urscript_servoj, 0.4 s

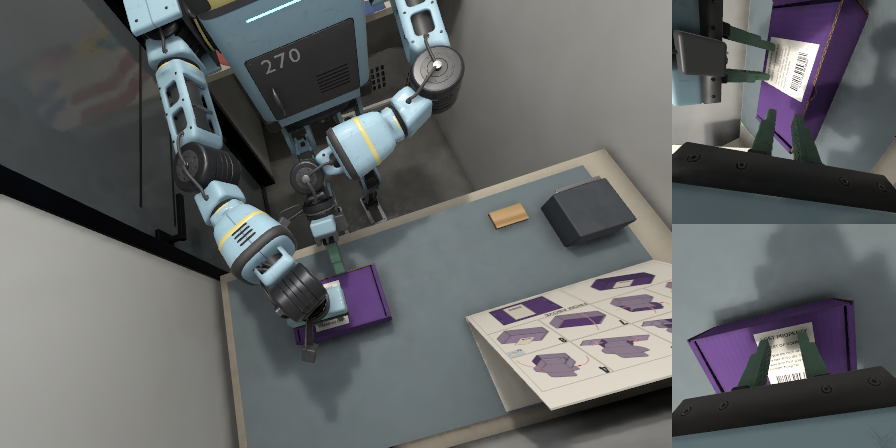R joints 85 7 -69 35 64 -84 30, 647 -154 103, 11 0 -99, -8 -100 -1, 36. L joints 86 -1 -98 82 26 -77 1, 549 -95 126, 77 -6 -63, -63 5 -77, 21. Torso joints 512. Base. Camera 763 -35 798, -42 -5 -91, 31 93 -19
servoj([1.4839, 0.1162, -1.2019, 0.6069, 1.1134, -1.4651, 0.5282]) # right
rq_move(172) # right
servoj([1.4934, -0.0220, -1.7100, 1.4256, 0.4575, -1.3434, 0.0246]) # left
rq_move(206) # left
set_torso([0.512])
set_base([0.000, 0.000, 0.0000])

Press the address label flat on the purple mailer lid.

servoj([1.4339, 0.2380, -1.2446, 0.8819, 1.1386, -1.4934, 0.6751]) # right
servoj([1.5455, 0.1734, -1.6258, 1.5580, 0.6957, -1.3464, -0.1346]) # left
rq_move(179) # left
set_base([0.000, 0.000, -0.0002])
